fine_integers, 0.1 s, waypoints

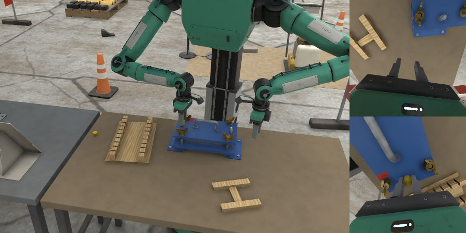R 338 -53 974, 0 0 -100, 100 -1 0, 22. L 364 301 1032, 0 0 -100, -100 3 0, 38. Base. Camera 1626 507 1879, -77 -36 -53, -43 90 1
33838,-5258,97362,22223,22108,3,2159,36365,30066,103170,-21868,22528,59,3833,0,0,0

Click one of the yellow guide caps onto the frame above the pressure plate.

33913,-5207,96755,22405,22062,62,29,36463,30122,103115,-21870,22533,69,3833,-56,-31,-3
